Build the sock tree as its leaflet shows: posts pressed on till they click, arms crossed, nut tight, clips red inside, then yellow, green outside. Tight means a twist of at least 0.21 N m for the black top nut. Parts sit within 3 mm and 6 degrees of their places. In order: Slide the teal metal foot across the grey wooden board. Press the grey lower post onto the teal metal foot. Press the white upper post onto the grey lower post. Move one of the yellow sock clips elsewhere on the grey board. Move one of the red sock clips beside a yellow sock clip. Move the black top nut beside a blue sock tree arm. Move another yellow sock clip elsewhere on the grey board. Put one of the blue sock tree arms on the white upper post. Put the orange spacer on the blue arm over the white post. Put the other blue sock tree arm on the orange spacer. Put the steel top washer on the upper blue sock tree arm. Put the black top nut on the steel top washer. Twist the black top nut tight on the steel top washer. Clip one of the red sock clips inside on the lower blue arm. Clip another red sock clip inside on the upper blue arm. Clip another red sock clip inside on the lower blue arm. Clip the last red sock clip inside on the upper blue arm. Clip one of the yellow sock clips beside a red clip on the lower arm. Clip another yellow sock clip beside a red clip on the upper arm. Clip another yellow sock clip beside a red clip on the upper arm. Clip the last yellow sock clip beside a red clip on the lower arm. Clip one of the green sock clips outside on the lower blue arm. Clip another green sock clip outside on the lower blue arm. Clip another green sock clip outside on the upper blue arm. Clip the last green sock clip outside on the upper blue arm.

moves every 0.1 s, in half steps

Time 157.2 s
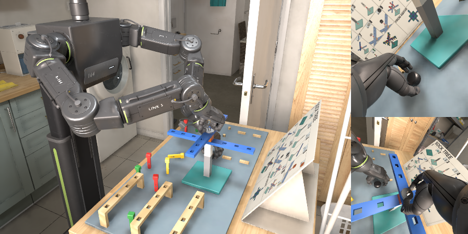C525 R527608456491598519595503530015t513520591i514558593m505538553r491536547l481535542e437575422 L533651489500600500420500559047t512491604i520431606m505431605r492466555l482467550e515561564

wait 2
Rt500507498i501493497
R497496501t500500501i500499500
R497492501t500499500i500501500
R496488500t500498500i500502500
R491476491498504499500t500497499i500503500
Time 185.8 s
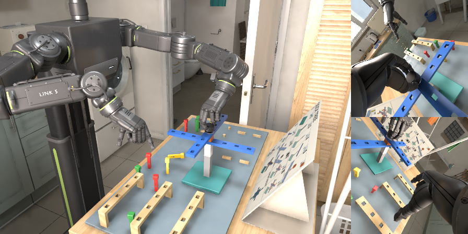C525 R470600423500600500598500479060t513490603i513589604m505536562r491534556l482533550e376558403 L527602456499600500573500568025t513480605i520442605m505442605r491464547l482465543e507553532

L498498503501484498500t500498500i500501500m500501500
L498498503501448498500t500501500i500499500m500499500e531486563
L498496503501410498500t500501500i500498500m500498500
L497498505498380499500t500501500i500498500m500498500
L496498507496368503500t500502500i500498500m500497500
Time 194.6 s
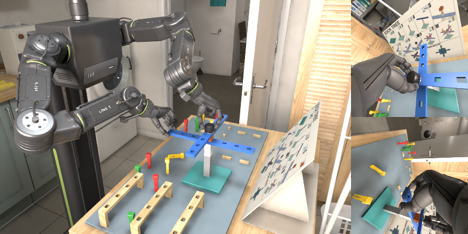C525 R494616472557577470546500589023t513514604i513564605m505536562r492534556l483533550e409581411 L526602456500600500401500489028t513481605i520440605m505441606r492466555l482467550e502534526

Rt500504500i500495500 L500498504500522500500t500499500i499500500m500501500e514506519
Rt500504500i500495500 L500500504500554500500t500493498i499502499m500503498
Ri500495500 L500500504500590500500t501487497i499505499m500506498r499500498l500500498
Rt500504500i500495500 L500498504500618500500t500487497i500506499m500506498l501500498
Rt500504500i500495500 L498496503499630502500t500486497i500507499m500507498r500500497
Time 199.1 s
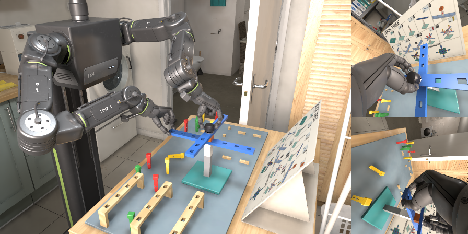C525 R495616473556577469548500588013t512521604i513556605m506538553r491535547l482535542e410582412 L527602456500600500401500488032t513483605i520439605m505438606r492466554l482466547e503534526

Lr500500501l500500501
Lt500495500i500504500m500505500r500500501l501501503
R498498503498502499500 L498498503500502500500m500506500
R500498504 L498498503500506500500t500495500i500505500m500506500
L498498503500512500500t500498499i500501500m500502499
L498500503500530500500t500492498i499503499m500504498r500500499l500500499
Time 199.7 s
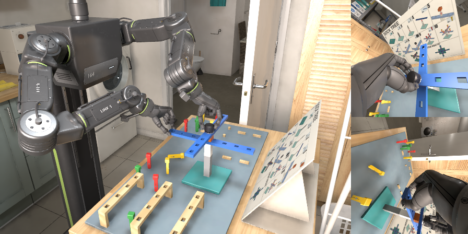C525 R495616473556576469549500587013t512521604i513556605m506538553r491535547l482535542e410582412 L526602456500600500400500491027t513481605i520441606m505442606r492466555l482467550e503534527

L499500502500566500500t501486496i499506498m500506497r500500497l500500498
L499498502500600500500t501484496i499507498m500508497
L500498504499624502500l501500498
L498498503499632502500r500500498l501500498
L498498503499634502500r500500498e536512584
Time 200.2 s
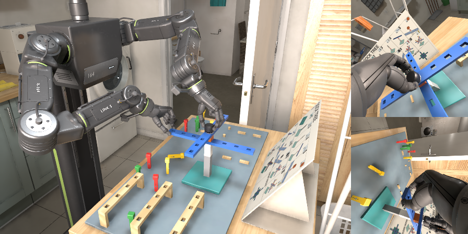C525 R495616473556576468549500587013t512521604i513556605m506538553r491535547l482535542e410582412 L527603456500600501411499546025t513479604i520442605m505443605r492466553l482467548e510533541

R499500502 L498498503497634501500t500485496r500500498l500500498
L498498503497630501500
L499498502496626500500i499508499r500500498l500500498
L499498502496626500500
L499498502497628501500
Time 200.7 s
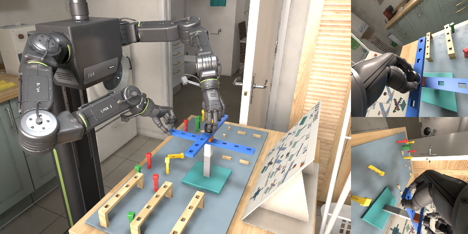C525 R495616473556576468549500587013t513521604i513556605m506538553r491535547l482535542e410582412 L527603456500600502492498600025t513479604i520441605m505442605r492466549l482467545e515542551

L499498502496632503500t500486496r500499498l500499498
L497498501496630503500e461548405
L496498503496606503500
L495498502497576501500
L495498504500544500500r499499499l500499500
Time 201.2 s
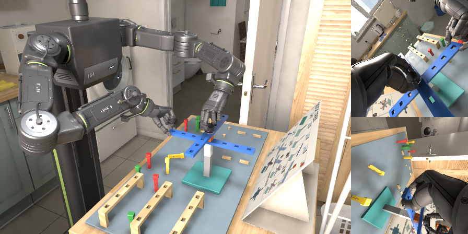C525 R495616473556576468549500587013t513521604i513556605m506538553r491535547l482535542e410582412 L527603456500600500566500575025t513479604i520441605m505442605r492465548l482466543e509552536

hold
hold
hold
hold
hold
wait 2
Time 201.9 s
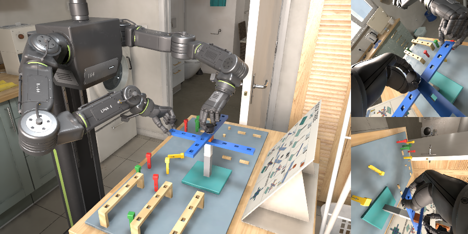C525 R495616473556576468549500587013t513521604i513556605m506538553r491535547l482535542e410582412 L527603456500600501573500568025t513479604i520442605m505442605r491465547l482465543e507552533

L495496504
hold
hold
hold
Rt500511498i502489497r500501500 L495496504498496499500t500489498i500505499m500505499r500499500
Rt500504499i501496499 L497496505498486499500t500496500i500502500m500502500r500499500
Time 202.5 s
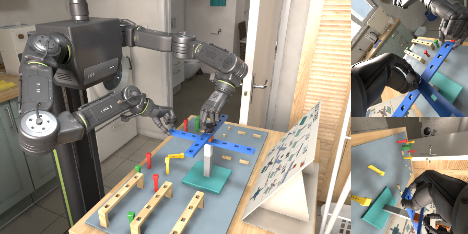C525 R495616473556576468549500587014t513520604i513556605m506538553r491535547l482535542e410582412 L527603456500600500572500569025t512480604i520442605m505442605r491464547l482465543e507552533

Rt500499500i500501500r500499500 L498496503500448500500t500501500i500499500m500499500r500501500
Rt500499500i500501500r500499500 L500498504500410500500i500498500r500501500e541478587
Rt500498500i500502500 L497498505500380500500t501501500i500498500m500498500
R498496503t500498500i500502500 L496498507497368501500t501501500i500498500m500498500
R495488504t500495500i500506500m500500501r500500501l500500501 L493496505495372502500
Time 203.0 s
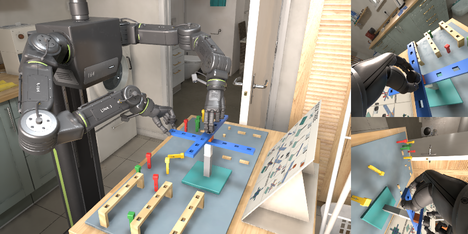C525 R495616474556576468549500587018t512518604i513559605m506538553r491535547l482535542e410582412 L527603457501600503511497599031t512482605i520439606m505439606r491465547l482465543e514546548

R490476506t500494500i500508500m500499505r500500503l500499503 L494496503493378501500i499499500
R487466507m500500505r500499503l500498505 L495498502496380500500e485420478
R486460508m500500505r500499505l500499503 L495498502497374501500e483458465
R490466506m500500505 L497496501496368500500
R493480505r500500503l501500501 L500496500497362498500i500501500m500501499
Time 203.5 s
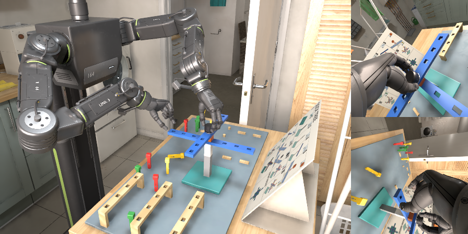C525 R493609474556576468549500587027t512512604i513567605m506537560r492534553l481533547e411580411 L526603457499600501430498572032t513482605i519438606m505438606r491465547l482465543e512532546

Rt500499500r500500503 L502494501497360496500e464506413
Rr500500502l500500501 L499496502499360497500m500502499e450504397
Rm500500501l500500501 L497496501499380497500m499500500r500500501l500500501
Rl500500501 L495496502502410497500i501500500m500499501r500500503l500502502
Rl500500501 L496498503503444499500r500501503l500501502
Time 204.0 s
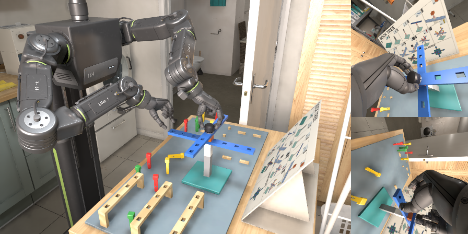C525 R493609474556576468549500587028t512511604i513567605m506537562r492534555l482533548e411580411 L526602456500600499400500496031t512483605i520439606m505439605r491465549l481466544e504533529

R500498504l500500501 Lr500500502
L497500505500488500500r500500502l500500501
Rl501500501 Ll500500501
Lr500500502l501502503
hold
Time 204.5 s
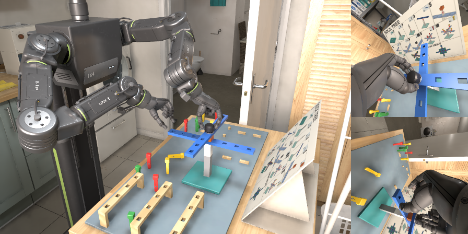C525 R493609475556576468549500587028t512511604i513567605m506537562r492534555l482533550e411580411 L526602456500600500401500488032t512483605i520438606m505438606r491465552l482467547e503534526

Lt500496500i500505500m500504500r500501504l501501504
L499498502500502500500t500495500i500507500m500506500
L500498504500506500500t500495500i500504500m500506500
L498498503500512500500t500498499i499503499m500502499
L498500503500524500500t501492498i499506498m500503498r500500499l500500499e514506519
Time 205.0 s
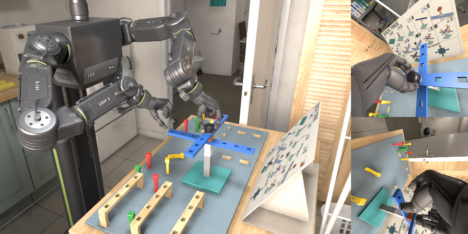C525 R493609474556576468549500587028t512511604i513567605m506537562r492534555l482533550e411580411 L526602456500600500400500492027t513481605i520441606m505442606r491466555l482468550e503534527

L498500503500558500500t501486496i499509497m500506497r500500497l500500498
L499498502500594500500t501484496i499510498m500507497l501500498
L498498503500620500500l501500498
L498496503500632500500r500500498l501499498e542500592
L498496503499634502500r500500498
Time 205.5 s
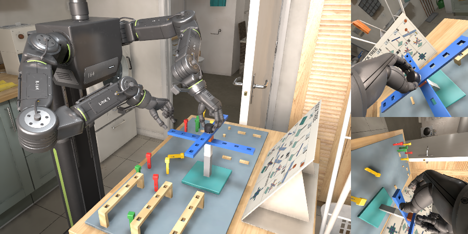C525 R493609475556576468549500587028t512511604i513567605m506537562r492534555l482533550e411580411 L527603456500600501419499559025t513479604i520442606m506442605r492466552l483467547e510533540

L496498503499634502500r500500498l500500498
L496498503497632501500
L498496503496628500500r500500498l500500498
L498496503496626500500
L498498503496626503500
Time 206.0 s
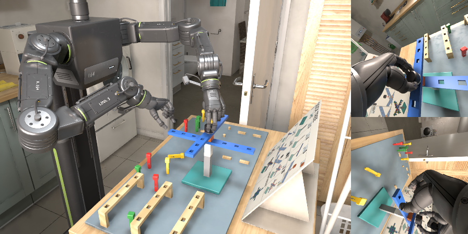C525 R493609475556576468549500587028t512511604i513567605m506537562r492534555l482533550e411580411 L527603456501600502489498599025t512479604i520441606m506442605r492466550l482467545e515541551

L498498503496630503500r500499498l500499499
L496498503498632503500e464552409
L495498502496612503500
L495496502496584503500
L495498504497550501500i499510497r500499499l500499499
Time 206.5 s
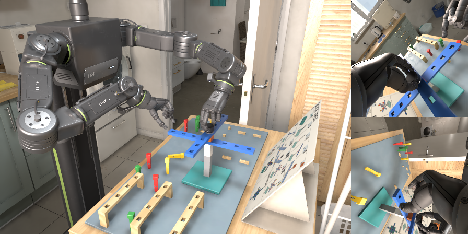C525 R493609474556576468549500587028t512511604i513567605m506537562r492534555l482533550e411580411 L527603456499600501565500576025t513479604i520442606m506442605r492466548l482466544e509552537

hold
hold
L495496504
hold
hold
L495496504499496497500t501491498i499505499m500504499
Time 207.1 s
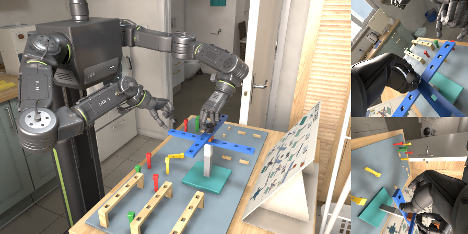C525 R493609474556576468549500587028t512511604i513567605m506537562r492534555l482533550e411580411 L527603456499600500573501568025t512479604i520442605m506442605r492465547l482465543e507552533

L497496505499484497500t500498500i500501500m500501500
L498496503501448498500t500501500i500499500m500499500
L500498504501408498500t501501500i500498500m500498500e542476590
L498498503501380498500t501501500i500497500m500498500
L497498505498368499500t501501500m500498500
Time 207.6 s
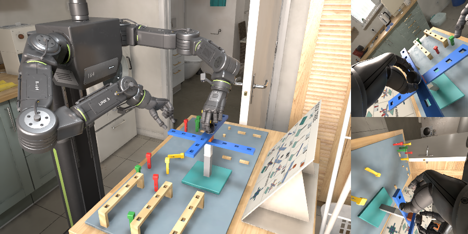C525 R493609475556576468549500587028t512511604i513567605m506537562r492534555l482533550e411580411 L527603456501600502539497592030t512482604i520440606m506440605r492465547l482465543e513549545

L494496503495372502500e509398542
L494496503493378501500e494394503
L492498502495380502500r500500501l500500501e485418482
L494498503496374500500r500500503l501502502e485464469
L497498501497368498500
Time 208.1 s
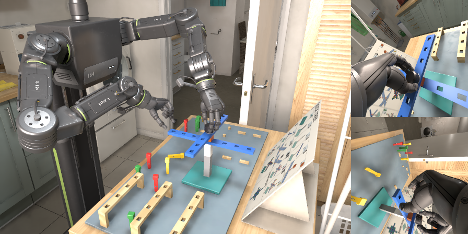C525 R493609474556576468549500587028t512511604i513567605m506537562r492534555l482533550e411580411 L526603457499600502453498588032t512483604i520438606m506438605r492465548l482465544e513532547

L500496500497364496500r500500502l500501502
L500496500497362496500r500500501l500500501e462502412
L499496502499360497500r500501501l500500501
L496496503500380496500r500501502l500500501
L495496502502410497500t501500500r500501503l500500502
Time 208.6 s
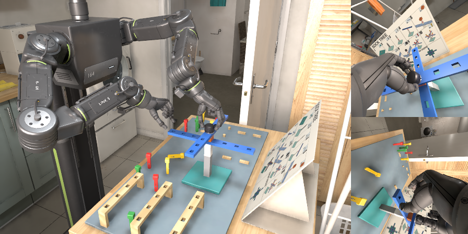C525 R493609474556576468549500587028t512511604i513567605m506537562r492534555l482533550e411580411 L527603456499600499401499512032t512483604i520438606m506438605r492466551l482467546e506533532

L495498504501444498500r500500502l500500502
L497498505r500500502e483504472
Lr500500502l500500501
Ll500500501
Ll500500501
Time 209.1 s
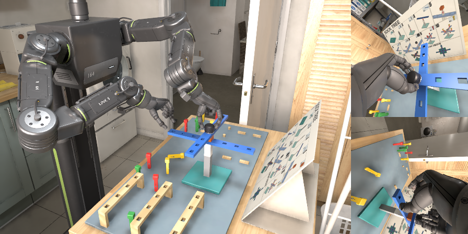C525 R493609475556576468549500587028t512511604i513567605m506537562r492534555l482533550e411580411 L526602456500600499401500488032t513483604i520438606m506438605r492466554l482467548e503534526

Lr500500501l500500501
Ll501500501
hold
L499500502500500500500
hold
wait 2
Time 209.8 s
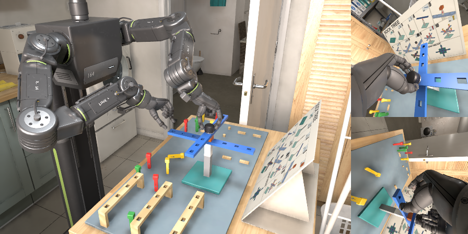C525 R493609474556576468549500587028t512511604i513567605m506537562r492534555l482533550e411580411 L526603456500600500401500488032t513483604i520438606m506438605r492466555l482467549e502534526

R494496494508506502500 L500500504500502500500t500497500i499504500m500504500
R488494484513512505500 L500498504500504500500t500495500i499506500m500505500
R482490471523520508500 L500498504500510500500t500495500i500506500m500505500
R477488464529526509500 L498498503500522500500t500499500i500502500m500501500e514508517
R475488459534530510500 L498498503500556500500t500493499i500504499m500503499r500500499
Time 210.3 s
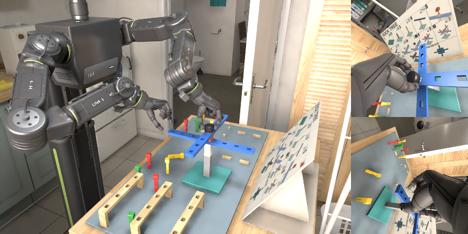C525 R490608469549583473559491580028t512511604i513567605m506537562r492534555l482533550e406578409 L527603456500600500400500496027t513481605i520441606m506442606r492466555l482467549e503534527

R476488457536532509500 L499500502500592500500t501487497i499507498m499505498r500500497l500500498
R479488456535532511500 L498498503500618500500t501484495i499509497m499507497
R486488455535532511500 L498498503497630501500t501485496e543500591
R493490455535532511500 L498498503497634501500t501484496i499510498m500508498r500500498l500500498
R500490454535532511500 L498498503497634501500r500500498
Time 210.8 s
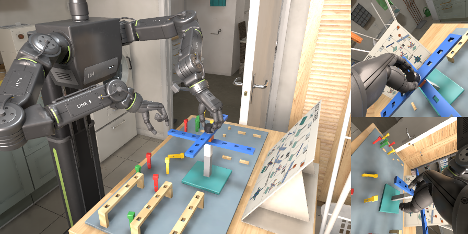C525 R486606460538591486576478561028t512511604i513567605m506537562r492534555l482533550e395575406 L526603456500600501430499572024t513479604i520442606m505442605r492466552l482467547e512534543

R505490455536532509500 L498498503497632501500t500485496r500500498l500500498
R508490457534530510500 L500498504497628501500
R511492456534530510500 L501498503497626501500r500500498l500499498
R514492458534530510500 L501498503497626501500
R517494457534532510500 L501498503496630503500
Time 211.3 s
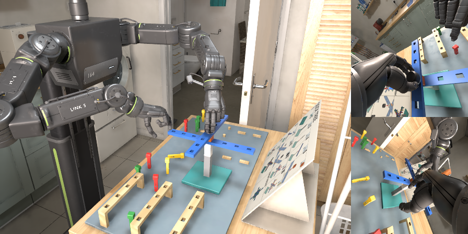C525 R488604451530595502589471536028t512511604i513567605m506537562r492534555l482533550e390572405 L527603456501600502513498599024t513479604i521442606m505443605r492466549l482466544e515545550

R520494456534532510500 L498498503496632503500i498510497r499499498l500499499e468556413
R524494456536532509500 L495498504495614504500
R527494456536532509500 L495498504496586503500
R529494457536532509500 L495498504499552502500
R529492457535532511500 L497498505500526500500
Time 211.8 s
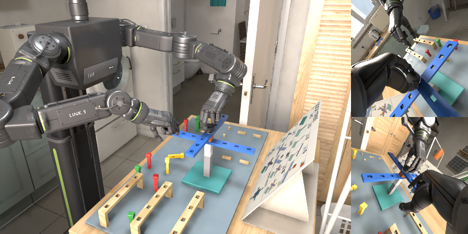C525 R494603442526594521596473507028t512511604i513567605m506537562r492534555l482533550e390572405 L527603456500600500571500570024t513480604i520442606m505443605r491465548l482465543e508553535

R529492457535532511500 Lr500499499l500500499
R530494455535532511500
R530494455536532509500
R532496456536532509500
R530494455535532508500
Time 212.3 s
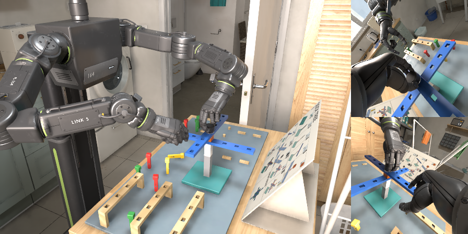C525 R500602433525588539596482479028t512511604i513567605m506537562r492534555l482533550e393573405 L527603456500600500573500569024t513480604i520442606m505443605r491464547l481465542e507553533

R529494457534532510500
R529496457534532510500
R529496457534532510500
R526496462530528508500
R521496471526524507500
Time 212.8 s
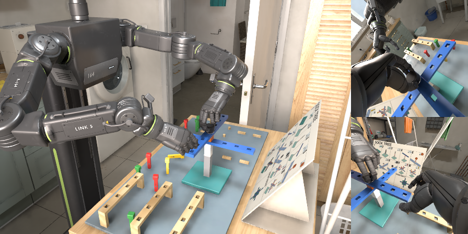C525 R506602424530579553590496456028t512511604i513567605m506537562r492534555l482533550e397575406 L527603456500600500573500569024t513480604i520442606m505443605r491464547l481465542e507553533

R512496482516516504500
hold
Lt499484496r500499500
hold
R500498504500500500500
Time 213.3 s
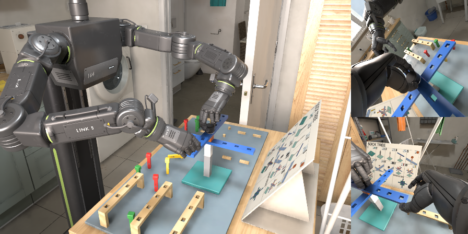C525 R508601422531577556587500452028t512511604i513567605m506537562r492534555l482533550e398575406 L527603456500600500573500569024t512480604i520442605m505443605r491464547l481465542e507553533

hold
hold
hold
L497496505
R500498504
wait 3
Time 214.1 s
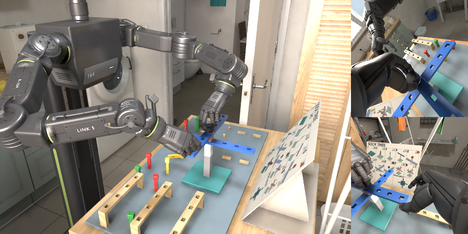C525 R508601422531577556588500452028t512511604i513567605m506537562r492534555l482533550e398575406 L527603456500600500573500569024t512480605i520442605m505443605r491464547l481465542e508553534

R501516507 L497496505500496500500t500490498i499506499m501505499
R502532513 L497496505500486500500t500498500i500501500m500501500
R505542516 L498496503500450500500t500501500i500499500m500499500
R506536515 L500498504500410500500t500501500i500499500m499499500e539476590
R505524512 L499498506500380500500t500501500i500498500m500498500
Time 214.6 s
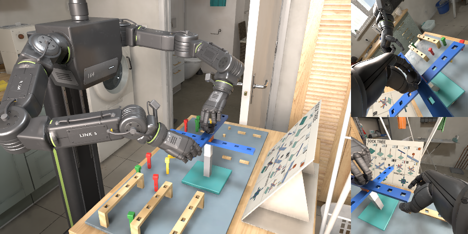C525 R509607424531576556588500452028t512511604i513567605m506537562r492534555l482533550e399578408 L527603456501600501555498583028t511482605i520441606m505441606r491464547l481465542e511551541

L496498507497368501500t501502500i500497500m500497500
L493498505495372502500e509402537
L492498502495378502500i499499499e493398501
R497498501 L494498503495380502500r500501501l500500501e486422481
L495498502497374501500r500500503l501502502e484462468
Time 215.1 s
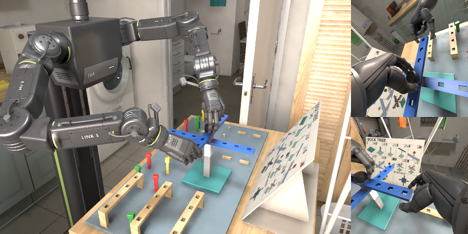C525 R509609425531577556588500452028t512511604i513567605m506537562r492534555l482533550e399579408 L526603456500600502469498595033t512483605i520438605m505438606r492464547l481465543e513534549

L499496502497368501500m500500499r500500503l501502504
L500496500497362498500i501501500r500500503
L502496501497360496500l500500502e463504415
L499496502500360496500e449504398
L496496503502380497500r500500501l500500501
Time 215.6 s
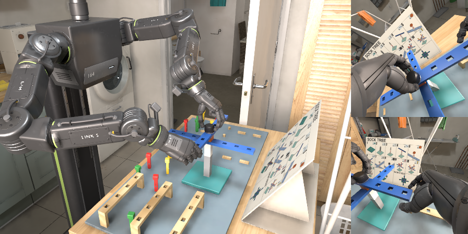C525 R509609425531577556588500452028t512511604i513567605m506537562r492534555l482533550e399579408 L527603456499600499405499530032t512484605i520438605m505438605r492464551l482467546e508532536

L495496504501410498500r500500502l500500501
L495498504501444498500l500500502
hold
Lr500500501
Ll501500501
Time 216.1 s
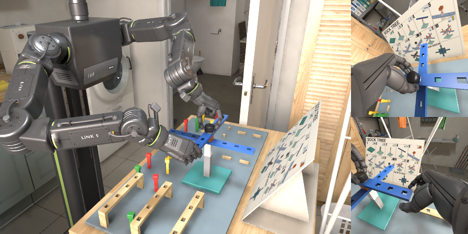C525 R509609425531577556588500452028t512511604i513567605m506537562r492534555l482533550e399579408 L527603456500600500401500488032t512484605i520439605m505438605r492464553l482467548e503534527

hold
Lr500501501l500500501
Ll500500501
hold
Lr500501501
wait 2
Rt500503500i500497500 Lt500496499i500502500m500503500
Rt500505500i500495500 L499500502500504500500t500494499i500504500m500505500
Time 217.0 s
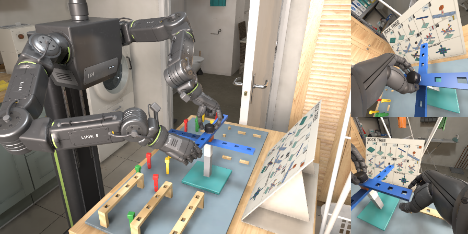C525 R509609424531577556588500452027t512512604i513566605m506537562r492534555l482533550e399579408 L526603456500600500401500488031t512483605i520439605m505439605r492466555l482467550e503534526

Ri500495500 L499500502500510500500t500495500
Rt500504500i500495500 L500500504500522500500t500501500i499499500m501500500e513504518
Rt500504500i500495500 L500498504500556500500t501495499i499501500m500502499
Rt500504500i500495500 L501498503500592500500t501489497i499505499m500504498r500500498l500500498
Rt500504500i500495500 L501498503500618500500i500505499l501500498
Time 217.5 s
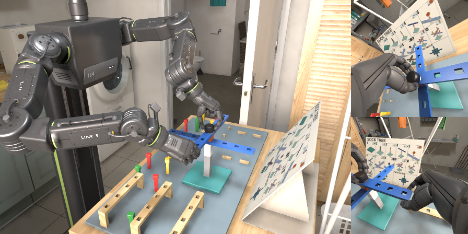C525 R509609424531577556588500452016t512518604i513558605m506537562r492534555l482533550e399578408 L527603456500600501401500515026t513480604i520440605m505441605r492466555l482467550e506534532

Rt500504500i500495500 L498498503499630502500t500493498i500503499m500503499r500500498
R501498503t500502499i500497499 L498498503499634502500t500491498i500503499m500504499r500500498l501500498e536506587
Rt501508498i501492497m500500498r500500499l500500499 L498496503497634501500t500490498i499504499r500500498
R502498501500498500500t502514497i502487496m500500497r500500497l500500498 L498496503497632501500t500489498i499505500m500505499r500500498l500500498
Rt502515497i502486496 L499496502496628500500t500488497i499506499m501506498r500500498l500500498
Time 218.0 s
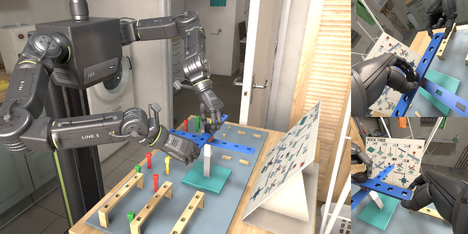C525 R509609424531577556588500452014t512520604i513556605m506537561r492534555l482533549e399578408 L526603456500600502445498583025t513479604i520440605m504441605r492466552l483467547e514535548

R499498502500498500500m500500497l501500498 L499496502496626500500i499507499m501507498r500500498
R499498502r500500498l501500498 L499496502495626502500r500500498l500500498
Ri502486496m500500497r500500498 L499498502496630503500r500500498
Rr500500498l500500498 L498498503496634503500e466560413
L496498503496616503500
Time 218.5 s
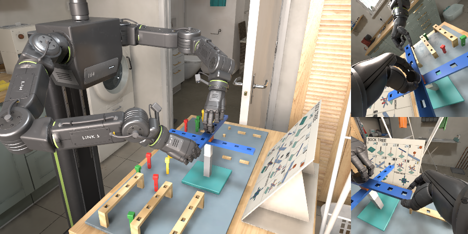C525 R510609424530577557588500453013t513520604i513556605m506537557r492533551l483533546e400578408 L527603456500600502540498592025t514479604i520441605m505442605r492466549l482467544e513551545

Rm500500498r500500498l500500498 L495496502496588503500
L494498503497552501500t499488497r500499499l500499499
hold
Rt501514496m500500498r500501499l500501499 L497496505501510498500
hold
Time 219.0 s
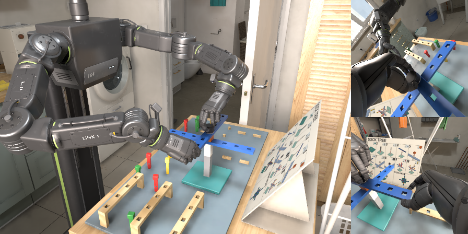C525 R510609424530577557588500453013t513520604i513556605m506537554r492533549l482534544e400578408 L527603456499600500573501569025t513479604i520441605m505442605r492465548l482466543e507553533

Lr499499499l500499500
hold
Rm500501499r500501499l500501499
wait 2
L494496506
Rr499501499
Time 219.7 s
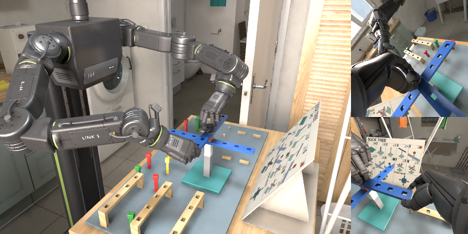C525 R510609424530577557588500453014t512520604i513556605m506538552r492535547l482535542e400578408 L527603456500600500573500568025t513479604i520441605m505442605r491465547l482465543e507553533

hold
hold
L495494504498496499500t500488497i500505498m500505498r500499500
L497494505498484499500t500495499i500502499m500502499
L497496505501448498500t501500500i500499500m500499500r500501500
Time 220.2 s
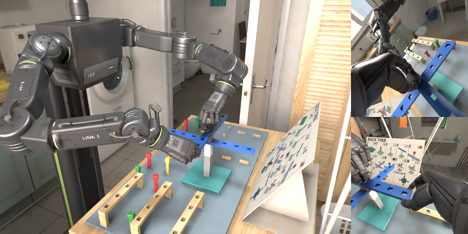C525 R510609424530577557588500453014t512520604i513556605m506538552r491536547l482535542e400578408 L527603456500600500571500570026t512480604i520441605m505442605r491464547l482465543e508553535

L497496505501410498500t500501500r500501500e541474587
Re505496498 L497496505500380500500t501502500i499498500m500499500
L496496507497370501500m500499500
L495498504495372502500i500499500m500499500
L494498503495378502500
